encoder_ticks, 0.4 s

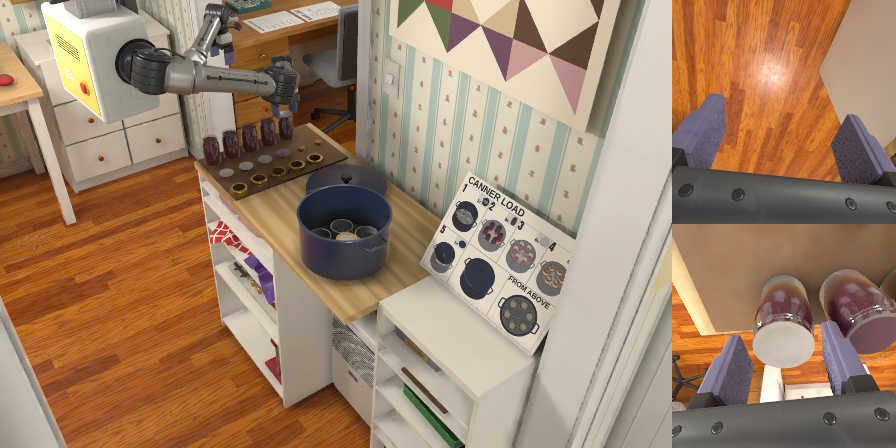R joints 72 20 -93 75 -104 77 -32, 580 -83 960, 0 0 -100, -100 2 0, 61. L joints 46 -10 33 79 -33 -114 -33, 595 338 1024, 0 0 -100, 0 -100 0, 94. Torso joints 551. Base. Camera -654 -1792 2083, 52 60 -62, 76 -66 0
2868,2273,985,2900,861,2922,1689,61,2574,1934,2424,2948,1675,755,1676,94,551,0,0,2048

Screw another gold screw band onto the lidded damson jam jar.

2875,2294,985,2922,865,2926,1665,64,2574,1933,2424,2948,1675,755,1676,94,551,0,0,2048
